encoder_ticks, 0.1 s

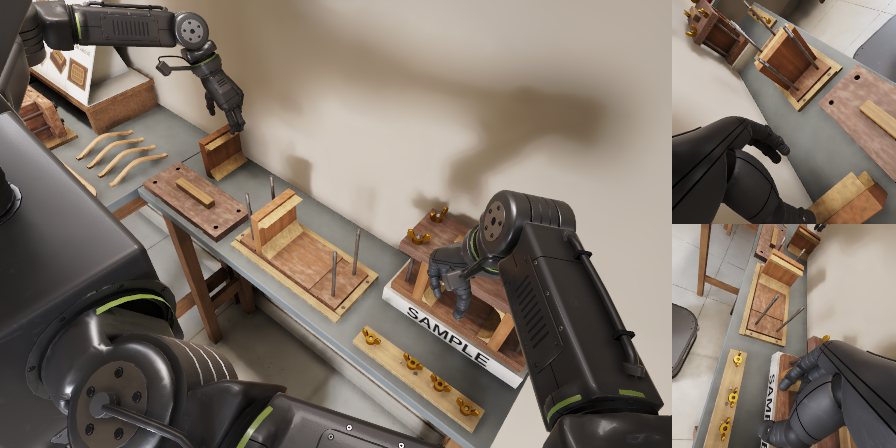R joints 117 73 -118 116 106 -66 -28, 427 -282 242, -11 -25 -96, 40 88 -27, 21, tips 13 16 104, 13 63 105, 5 37 63, -8 34 56, -17 33 50. L joints 100 65 -112 86 113 -63 -73, 521 366 176, 10 29 -95, -11 95 27, 56, tips 13 -5 105, 20 -74 105, 5 -74 105, -9 -34 56, -18 -32 50. Torso joints 758. Base. Camera 66 -385 761, 51 44 -74, 68 -73 3
3382,2878,711,3363,3257,1293,1734,21,13,16,104,13,63,105,5,37,63,-8,34,56,-17,33,50,3183,2787,779,3023,3336,1326,1215,56,13,-5,105,20,-74,105,5,-74,105,-9,-34,56,-18,-32,50,758,0,0,2048

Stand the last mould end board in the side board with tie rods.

3391,2877,698,3364,3258,1297,1732,21,13,16,105,13,63,105,6,37,62,-8,34,56,-18,33,50,3135,2753,774,2905,3370,1315,1129,57,13,-4,105,20,-74,105,5,-74,105,-9,-34,56,-18,-32,50,759,0,0,2048
